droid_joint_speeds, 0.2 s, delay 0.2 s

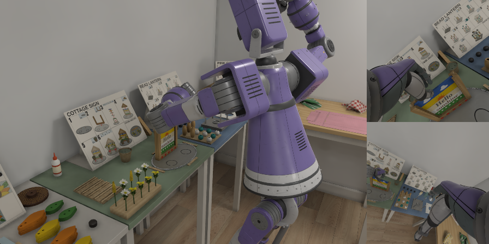R joints 136 82 -64 109 -82 112 -152, 301 -383 588, 0 0 -100, 100 0 0, 96, tips 15 -12 123, 21 106 124, 4 106 125, -13 107 122. L joints 72 12 -73 85 16 -86 76, 563 -9 189, 14 5 -99, -97 -18 -15, 13, tips 15 -33 124, 23 -61 125, 6 -61 126, -10 -40 66. Torso joints 522. Base. Camera -567 930 799, 67 -63 -39, -68 -73 0

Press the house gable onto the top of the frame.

[-0.01, 0.01, 0.00, -0.01, 0.00, -0.01, -0.02, 0.00, 0.000, 0.000, 0.000, 0.000, 0.000, 0.000, 0.000, 0.000, 0.000, 0.000, 0.000, 0.000, 0.05, 0.55, 0.09, 0.13, 0.25, 0.31, -0.23, 0.66, 0.000, 0.000, 0.000, 0.000, -0.008, 0.000, 0.000, -0.008, 0.000, 0.000, 0.000, 0.000, 0.001, 0.000, 0.000, 0.00]
